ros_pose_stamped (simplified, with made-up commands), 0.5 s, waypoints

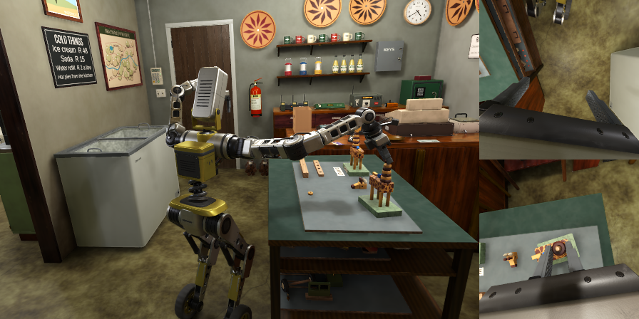R 164 -810 247, 26 -43 -87, -86 -52 0, 25. L 448 191 368, 0 0 -100, 0 100 0, 110. Base. Camera -1117 -907 635, 81 50 -30, 52 -86 -5
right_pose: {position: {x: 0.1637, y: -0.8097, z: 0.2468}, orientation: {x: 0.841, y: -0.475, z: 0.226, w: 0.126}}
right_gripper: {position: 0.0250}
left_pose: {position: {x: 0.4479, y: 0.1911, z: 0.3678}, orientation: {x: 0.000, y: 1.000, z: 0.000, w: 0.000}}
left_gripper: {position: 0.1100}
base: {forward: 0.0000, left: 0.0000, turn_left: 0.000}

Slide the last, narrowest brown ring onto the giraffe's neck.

right_pose: {position: {x: 0.1642, y: -0.8096, z: 0.2395}, orientation: {x: 0.843, y: -0.470, z: 0.228, w: 0.126}}
right_gripper: {position: 0.0201}
left_pose: {position: {x: 0.4480, y: 0.1909, z: 0.3681}, orientation: {x: 0.000, y: 1.000, z: 0.000, w: 0.000}}
base: {forward: -0.0001, left: 0.0000, turn_left: 0.000}
